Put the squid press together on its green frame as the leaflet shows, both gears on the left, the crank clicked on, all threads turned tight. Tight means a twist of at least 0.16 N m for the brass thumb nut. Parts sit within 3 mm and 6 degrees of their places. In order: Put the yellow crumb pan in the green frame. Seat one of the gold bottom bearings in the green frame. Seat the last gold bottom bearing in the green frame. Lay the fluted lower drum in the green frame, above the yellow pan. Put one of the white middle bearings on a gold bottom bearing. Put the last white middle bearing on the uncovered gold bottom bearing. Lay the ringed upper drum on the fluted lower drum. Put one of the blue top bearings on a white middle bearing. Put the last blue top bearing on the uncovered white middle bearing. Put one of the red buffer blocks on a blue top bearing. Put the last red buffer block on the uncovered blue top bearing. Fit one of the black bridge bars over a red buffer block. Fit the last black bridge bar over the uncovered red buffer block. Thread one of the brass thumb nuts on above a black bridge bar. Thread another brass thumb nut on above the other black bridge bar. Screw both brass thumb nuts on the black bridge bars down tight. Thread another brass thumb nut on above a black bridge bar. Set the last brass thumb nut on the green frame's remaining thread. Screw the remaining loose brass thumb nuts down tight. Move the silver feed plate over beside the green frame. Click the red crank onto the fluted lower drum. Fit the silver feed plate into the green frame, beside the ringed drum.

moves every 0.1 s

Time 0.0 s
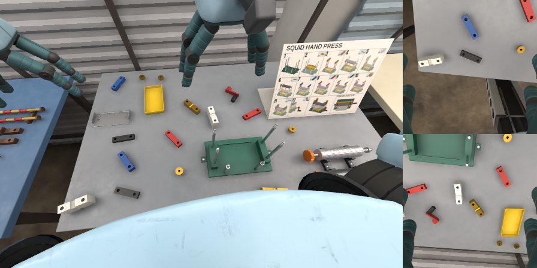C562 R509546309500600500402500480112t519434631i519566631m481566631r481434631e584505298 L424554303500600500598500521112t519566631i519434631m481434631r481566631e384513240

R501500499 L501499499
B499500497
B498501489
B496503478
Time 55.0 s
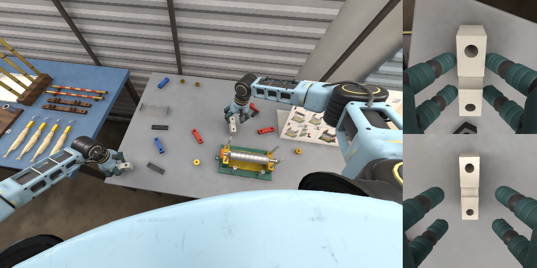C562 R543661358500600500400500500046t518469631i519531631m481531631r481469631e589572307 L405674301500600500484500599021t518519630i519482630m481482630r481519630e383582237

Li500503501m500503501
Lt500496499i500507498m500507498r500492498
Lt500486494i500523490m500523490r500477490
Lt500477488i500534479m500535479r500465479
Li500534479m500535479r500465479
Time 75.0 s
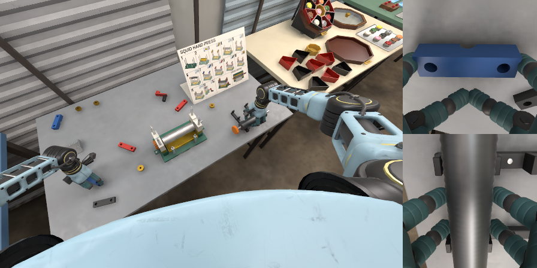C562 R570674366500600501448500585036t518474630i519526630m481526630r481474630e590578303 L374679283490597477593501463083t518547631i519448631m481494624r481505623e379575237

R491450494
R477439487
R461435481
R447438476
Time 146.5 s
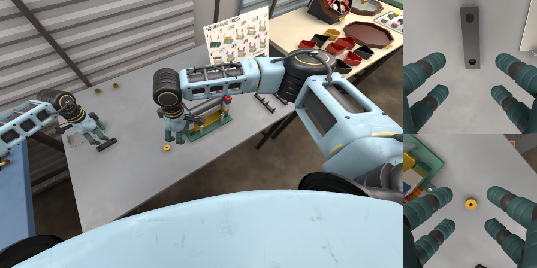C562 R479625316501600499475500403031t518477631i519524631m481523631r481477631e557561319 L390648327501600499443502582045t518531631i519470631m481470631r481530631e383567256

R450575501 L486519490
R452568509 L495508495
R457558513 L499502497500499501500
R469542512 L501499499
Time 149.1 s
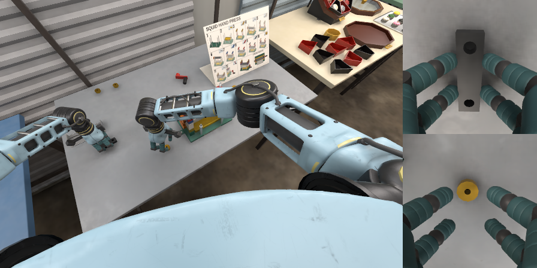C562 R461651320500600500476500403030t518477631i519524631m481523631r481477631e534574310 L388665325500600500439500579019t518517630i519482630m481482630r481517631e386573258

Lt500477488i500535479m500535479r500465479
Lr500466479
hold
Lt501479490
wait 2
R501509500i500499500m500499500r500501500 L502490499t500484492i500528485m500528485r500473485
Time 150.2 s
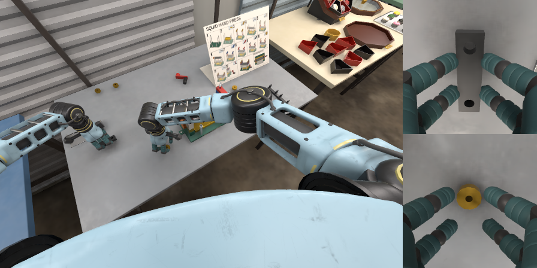C562 R461658321500600500476500403025t518479631i519520630m481520631r481480631e532578308 L392657325500600500439500579018t519517630i519483630m481482630r481517630e384570256

R502525500t500503501i500497501m500497501r500503501 L551462499t500493498i500514495m500514495r500486495
R502516499t500504500m500495500r500505500 L548471499t500493498i500513495m500513495r500487495
R501508499t500504500i500496500m500496500r500504500 L540480499t500494498i500512495m500512495r500488495
Rt500505500i500495500m500495500r500505500 L526489499i500511496m500511496
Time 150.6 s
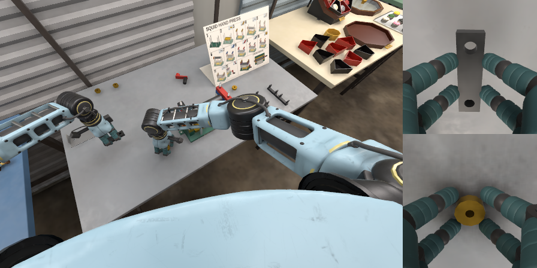C562 R460665321500600500476500403018t518483631i519517631m481517631r481483631e530581305 L406647325500600500439500579019t518518630i519483630m481482630r481517630e383567256

Ri500495500m500495500r500505500
Rt501500500i500499500m500499500r500501500 Lt500494498
Rt500503499i500494498m500494498r500506498 Li500510496r500489496
Rt500507498i500489496m500489496r500511496 Lm500510496
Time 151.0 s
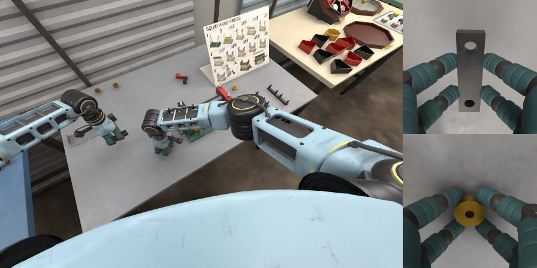C562 R460665321500600500476500403011t519486631i519513631m481513631r481487631e530581305 L410646325500600500439500579019t518518630i519483630m481482630r481518630e384567257

Rt500509497i500487495m500487495r500513495
Rt500505499i500494498m500494498r500506498
Rt500503499i500495498m500496498r500505498
Rm500496499
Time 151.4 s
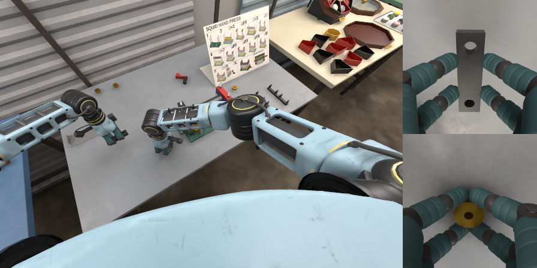C562 R460665321499600501476500403000t519491630i519507629m481507629r481493629e530581305 L410646325500600500439500579019t518518630i519482630m481482630r481518630e384567257

Rt500503499
hold
Rm500495498
Ri500495498r500506498
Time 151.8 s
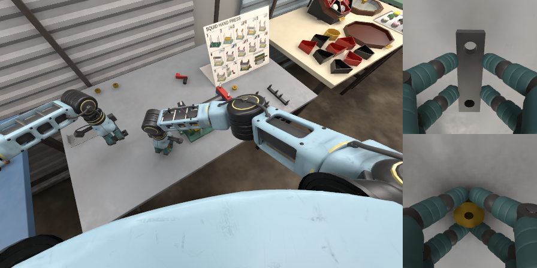C562 R460665321499600501476500403000t519491629i519507629m481507629r481493629e530581305 L410646325500600500439500579019t518518630i519482630m481482630r481518630e384567257

hold
R502494499t499506497i500490495m500490495r500511495
R502484499500498500500t499508497i500487494m500487494r500513494
R510472495503491500500m500488494e516484516
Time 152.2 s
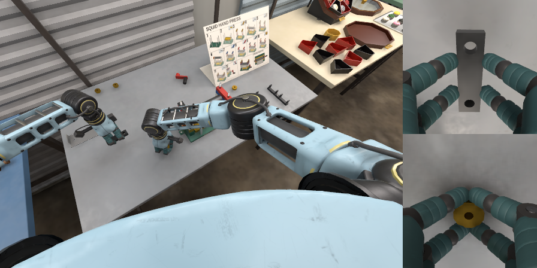C562 R460663321499600501477500403000t519492629i519506629m481506629r481493629e531580306 L410646325500600500439500579019t518518630i519482630m481482630r481518630e384567257

R523462488507478500500m500488494e533475525
R539457481511464500500m500488494r500513494e547467530
R553457474515452498500i500489495
R562460469518444495500t500505498i500491496m500490495r500511495 L502498499
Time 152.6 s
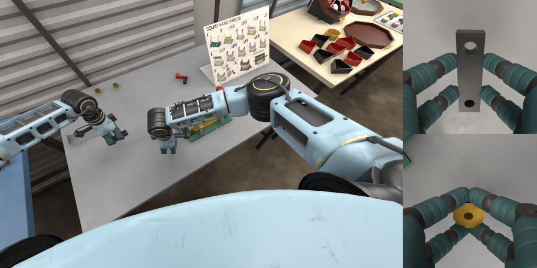C562 R470651317497599512510512401000t519493629i519505629m481506629r481493629e544570314 L410646325501600500439500579019t518518630i519482630m481482630r481518630e384567257

R565464466519441492500t500504498i500493497m500492496r500509496
R566469465519442488500t500503499i500494498m500494498r500507497
R567473465519445486500t499501500i500496499m500495499r500506498
R562480468517453486500i500497499m500496499r500505498
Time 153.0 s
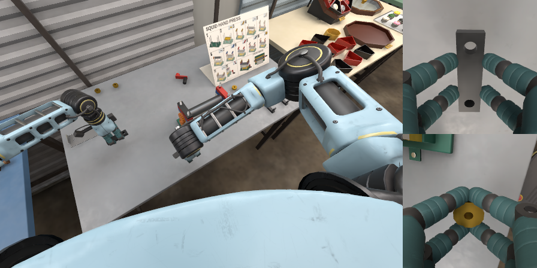C562 R487641308493596529562527426000t519493629i519506629m481506629r481493630e558558319 L410646325500600500439500579019t518518630i519482630m481482630r481518630e383567257

R553487473513464488500t499500500i500498499m500498499r500503499
R539494481509477491500i500499499m500499499r500502499
R523498489t500500501i500501500m500500499r500501500
R511500494502495497500t500499500m500501500
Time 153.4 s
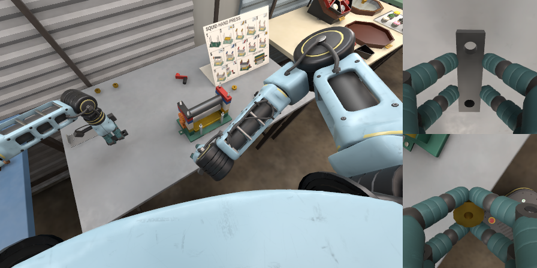C562 R503636300490591540588526461000t519492630i519507630m481507630r481493630e562552320 L409646325500600500439500579019t518518630i519482630m481482630r481518630e383567257

Rr500500501
R502499498500499499500t499499500i500501500
Ri500501501m500501501r500499500
Rr500500499
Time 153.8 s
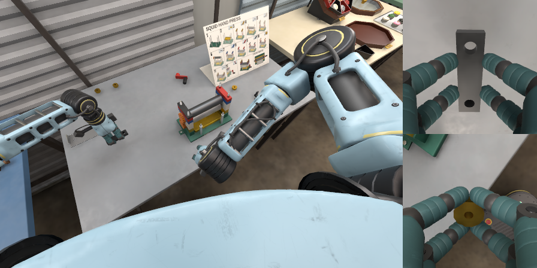C562 R504637300491591540589525462000t519492630i519508630m481508630r481492631e563551320 L410646325500600500439500579019t518518630i519482630m481482630r481518630e384567257

hold
B506502494
Rr500499500 B515504485
Rt500499501 Lt500495499i501510497m501510497r501489496 B525507475
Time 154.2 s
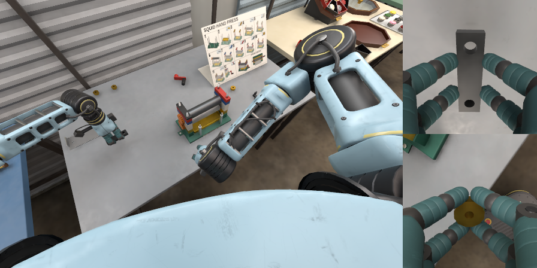C562 R504636301491591541589525463001t519491630i519509631m481508631r481492630e562552322 L409645326500600500439500579019t518518630i519482630m481482630r481518630e383568259

B535509466
B543510458
B547511453
B550512450
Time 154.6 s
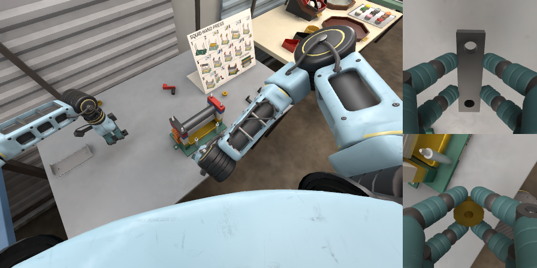C562 R505636300491591540589525463002t519491631i519509631m481508631r481491630e564551321 L410646326501600500439500579019t518518630i519482630m481482630r481518630e383568263

L502498498 B550512450
B547511453
Rm500501500 B543510457
B536509464
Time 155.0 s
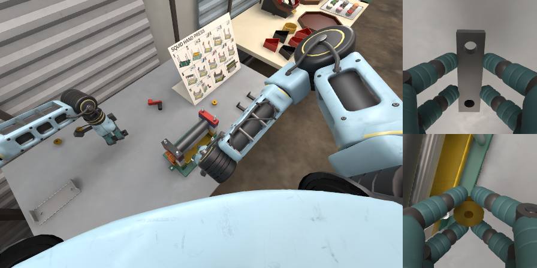C562 R505636299491591540589525462002t519491631i519509631m481508631r481491630e563551319 L410646325500600500439501579019t518518630i519482630m481482630r481518630e384567257

B527507472
B517505482
B507502493
hold
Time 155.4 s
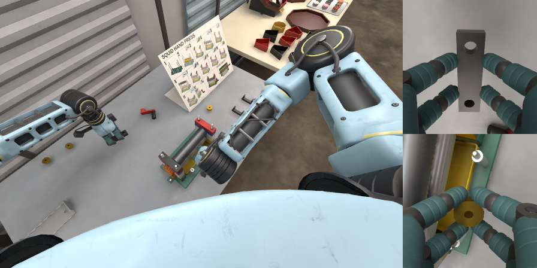C562 R505636299491591540589525462002t519491631i519509631m481509631r481491630e563551318 L410646324500600500439501579019t518518630i519482630m481482630r481518630e384567255

hold
R501500500
hold
hold
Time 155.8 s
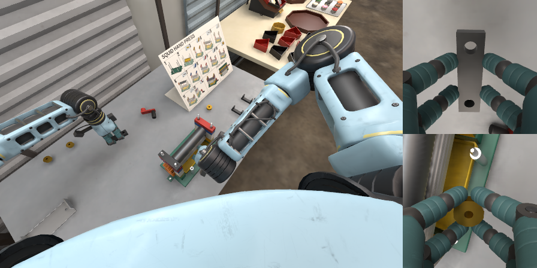C562 R504636300491591540589525463002t519491631i519509631m481509631r481491630e562552320 L409646326500600500439500579019t518518630i519482630m481482630r481518630e383568258

hold
hold
hold
L514494498500504500500t500488496i501519492m501520492r501480491
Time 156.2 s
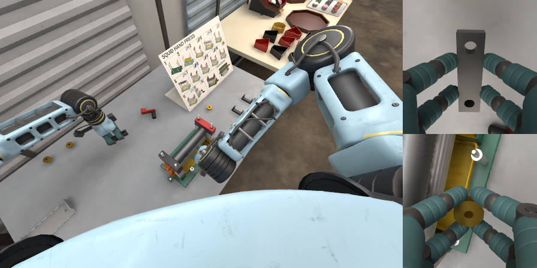C562 R504636300491591540589525462002t519491631i519509631m481509631r481491630e563551319 L410646325500600500439500579019t518518630i519482630m481482630r481518630e384567257

L528489499500508500500t500480491i501531483m501531483r501468482
L547482499500515500500t500478489i501534480m501534480r501465479
L560475498500522500500i501534480m501534480r501465479
L570470497500528500500t500479490i501534480m501534480r501466479
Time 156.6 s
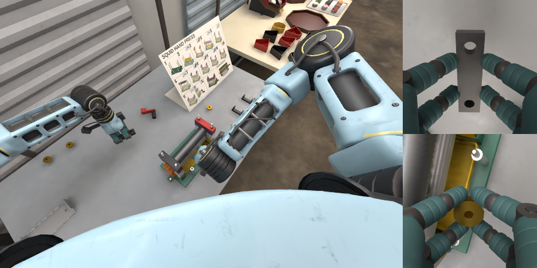C562 R505637300491591540589525462002t519491631i519509631m481509631r481491630e563551319 L422641325500600500451500587017t518517630i519483630m481483630r481517630e385567260

L575467497500533500500m501534479r501466479
L576465497500536500500i501534479m501534479r501466479
L577465497500539500500
L577465497500540500500
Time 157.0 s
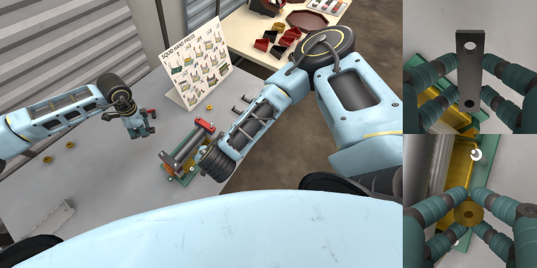C562 R504637300491591540589525462002t519491631i519509631m481509631r481491630e562551320 L446631325500600500488500599017t518517630i519483630m481483630r481516630e392566271

L578466496500540500500
L579468496500539500500e545488539
L579471496500537500500
L579477497500534500500
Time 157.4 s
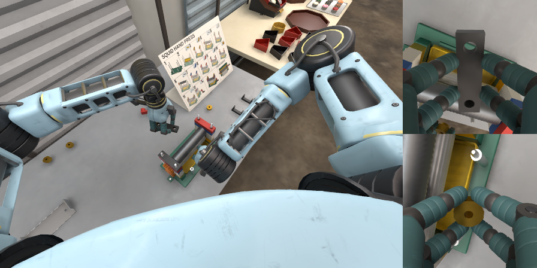C562 R504637300491591540589525462002t519491631i519509631m481509631r481491630e562551319 L471620324499600500532500595017t518517630i519483630m481483630r481516630e407563284

L577482497500531500500
L568489497500525499500
L554494496501518499500
L534498497501510499500
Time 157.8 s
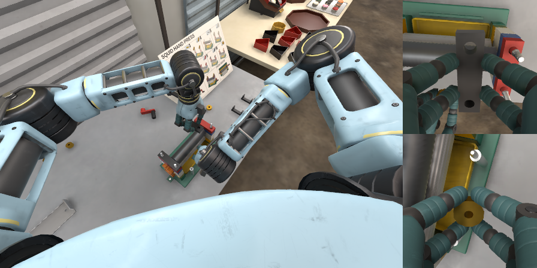C562 R504637300491591540589525462002t519491631i519509631m481509631r481491630e562551319 L493616323499600499559501581017t518517630i519483630m481483630r481516630e424561292

L517499498
hold
hold
hold
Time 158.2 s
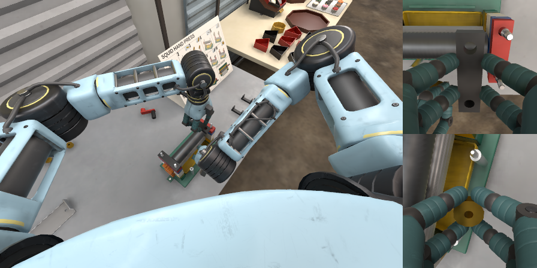C562 R504637300491591540589525463002t519491631i519509631m481509631r481491630e562551319 L498616323499600500562500579017t518517630i519483630m481483630r481516630e428561293

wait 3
L499500498
hold
hold
L499499498
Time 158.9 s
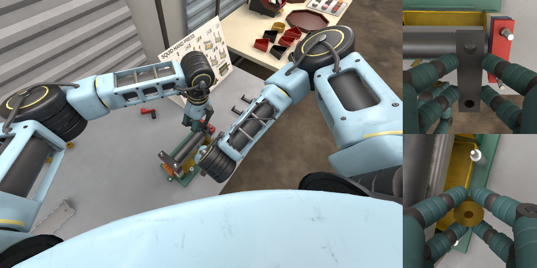C562 R504637300491591540589525463002t519491631i519509631m481509631r481491630e562551319 L498616323500600500562500579017t518517630i519483630m481483630r481516630e428561293

hold
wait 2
L505501508
L511502516499500500500
L516504522
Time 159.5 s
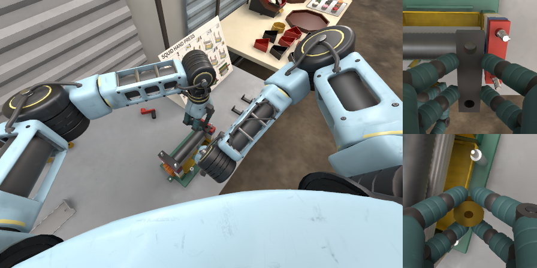C562 R504636300491591540589525463002t519491631i519509631m481509631r481491630e562551320 L499616325500600500562500579017t518517630i519483630m481483630r481516630e430561293

L516506523
L512510517500500499500
L507513509
L502516503
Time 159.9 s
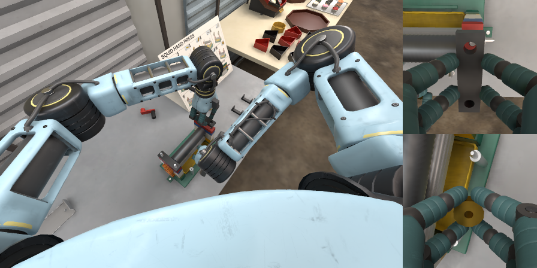C562 R504637300491591540589525462002t519491631i519509631m481509631r481491630e562551319 L503619332500600498562501579017t518517630i519483630m481483630r481516630e437562294

L500517500
L499517499
L499516498
hold
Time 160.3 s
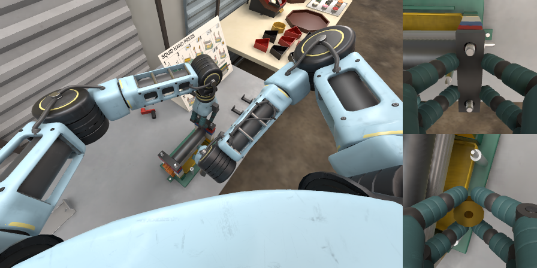C562 R504637300491591540589525463002t519491631i519509631m481509631r481491630e562551319 L503625332500600499562501579017t518517630i519483630m481483630r481516630e438564293

L500505499
L499502499
hold
hold
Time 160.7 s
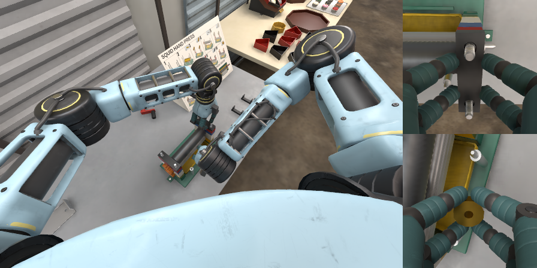C562 R504637300491591540589525463002t519491631i519509631m481509631r481491630e562551319 L503627332500600499562501579017t518517630i519483630m481483630r481516630e438565293

hold
Lt500490497i501519492m501519492r501481492
Lt500499500i500499500m500499500r500499500
Lt500502500i500498500m500498500r500502500
Lt500504500i500496500m500496500r500504500
Li500497500
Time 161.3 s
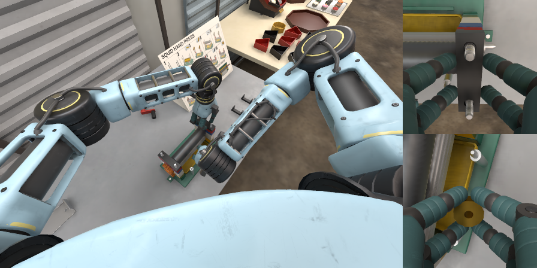C562 R504637300491591540589525463002t519491631i519509631m481509631r481491630e562551319 L503627332500600499562501579023t518519630i519480630m481480630r481519630e438565293

Lm500498500
Lt500502500i500498500m500498500r500503500
Lt500503500i500498500m500497500r500503500
L500494498t500503501i500497501m500497501r500503501
L500484499
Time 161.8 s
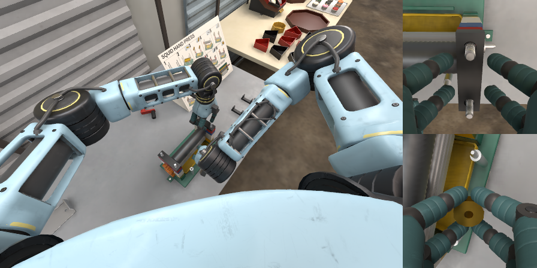C562 R504637300491591540589525463002t519491631i519509631m481509631r481491630e562551319 L503626332500600499562501579031t518524631i519477630m481476631r481523631e438565293

L493469499501496500500t500502501i500497501m500498501r500503501
L480455498502489501500r500502500
L460453497503481501500t500502500i500498500m500498500r500502500
L438462496504474502500
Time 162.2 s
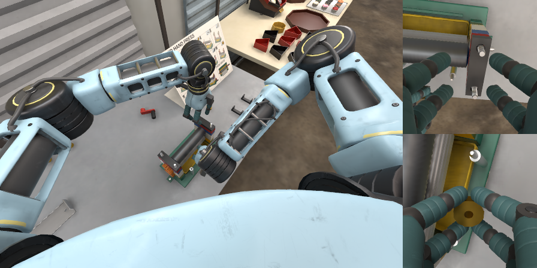C562 R504637300491591540589525463002t519491631i519509631m481509631r481491630e562551319 L496613332500600502551499586035t518526631i519474631m481474631r481526631e431559294

L421477495505468502500t500502500i500498500m500498500r500502500
L411490494505463502500
L407499493506459501500i500498500m500498500r500502500
L407506493507457500500t500501500
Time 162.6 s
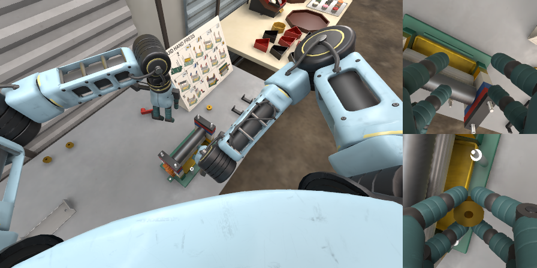C562 R504637300491591540589525463002t519491631i519509631m481509631r481491630e562551319 L468610331497600508512492599038t518527631i519473631m481473631r481527631e409557286

L407511492508455500500t500502500i500498500m500498500r500502500
L408514492508453499500
L408516492509452498500t500502500i500498500m500498500r500502500
L409519493510451497500
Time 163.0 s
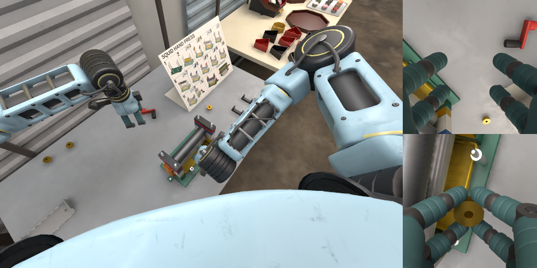C562 R504636300491591540589525463002t519491631i519509631m481509631r481491630e562551320 L438614329493599516461483591042t518529631i519471631m481471631r481529631e389559270

L409520493511451496500i500498500m500498500r500502500
L410521493512451495500t500501500
L411523493513452494500t500502500i500498500m500498500
L411524493513452493500r500501500
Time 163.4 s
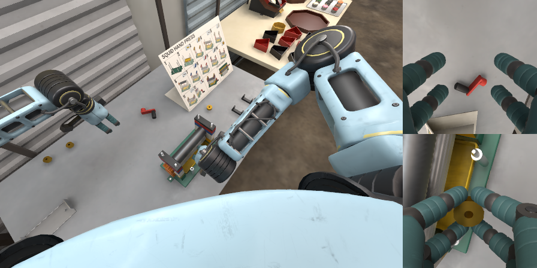C562 R504636300491591540589525463002t519491631i519509631m481509631r481491630e563551320 L413621328490597523423478559044t518530631i519470631m481470631r481530631e379560251

L412525493513454492500i500498500m500498500r500502500
L412527493513455492500
L412529493514457492500t500502500i500498500m500498500r500502500
L413531493514459491500
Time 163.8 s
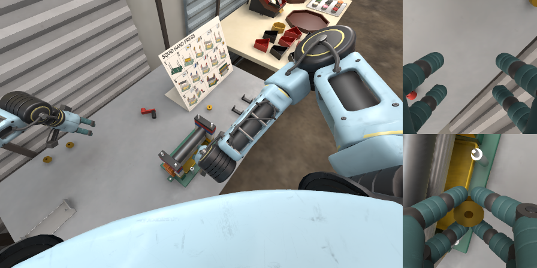C562 R504636300491591540589525463002t519491631i519509631m481509631r481491630e563551320 L384630327486594530402482510047t518532631i519468631m481468631r481532631e375559238

L415534493513462491500i500498500m500498500r500502500
L417537494513465491500e501506497
L425538494511470492500i500499500e502508507
L436537495510476494500e504513511
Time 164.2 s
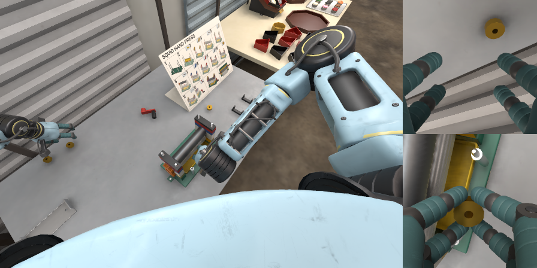C562 R505636300491591540589525463002t519491631i519509631m481509631r481491630e563551320 L354643325482591536406496466050t518533631i519467631m481467631r481533631e375561235

L454529496507483496500
L474518497
hold
hold
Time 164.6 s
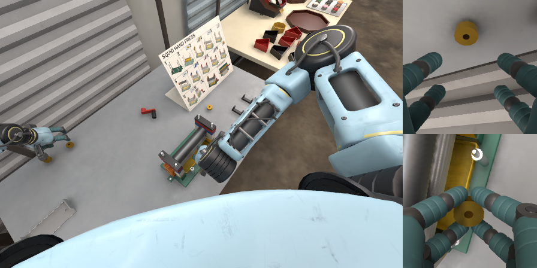C562 R505636300491591540589525463002t519491631i519509631m481509631r481491630e563551320 L345649324481590538411500455050t518533631i519467631m481466631r481533631e376564238

hold
hold
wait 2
L503499500
L504498500
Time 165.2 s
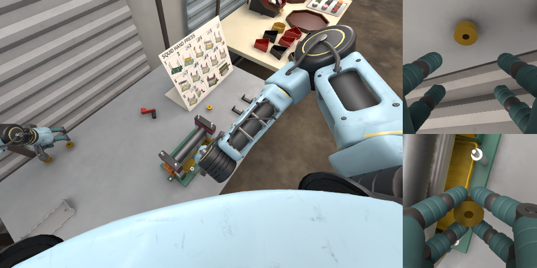C562 R505636300491591540589525463002t519491631i519509631m481509631r481491630e563551320 L345649324480590539411500455050t518533631i519467631m481466631r481533631e376564238

hold
L502498500
hold
hold
hold
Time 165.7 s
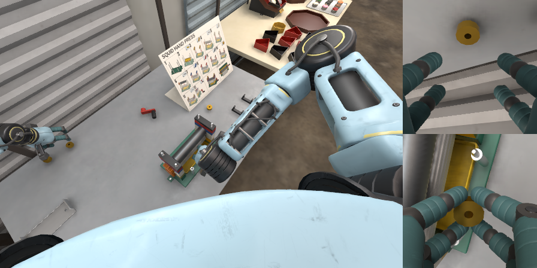C562 R505636300491591540589525463002t519491631i519509631m481509631r481491630e563551320 L345649324480590539411500455050t518533631i519467631m481466631r481533631e376564238

L501508501500498500500t500499500i500501500m500501500r500499500
L501518503501497500500
L500527505501496500500t500493499i500511499m500511499r500489499
L499530506500496500500t500496500i500504500m500505500r500495500
